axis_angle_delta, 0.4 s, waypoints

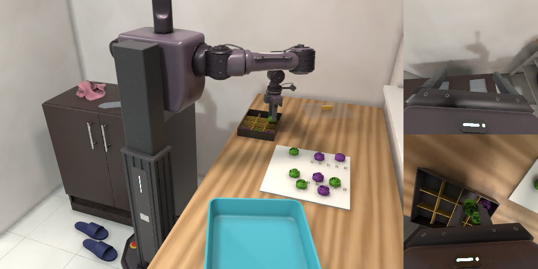R 482 -296 92, 0 0 -100, -77 -64 0, 34. L 572 345 233, 73 18 -66, 8 -98 -18, 110. Base. Camera -956 -776 809, 75 46 -48, 51 -86 -2

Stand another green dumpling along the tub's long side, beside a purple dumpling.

right position: 0.7 0.3 -0.9; rotation: 0.36 -0.93 0.08 0.4; gripper: 3.2
left position: -0.1 -0.1 0.1; rotation: 0.52 -0.84 -0.14 0.1
base: 0.0 0.0 0.0
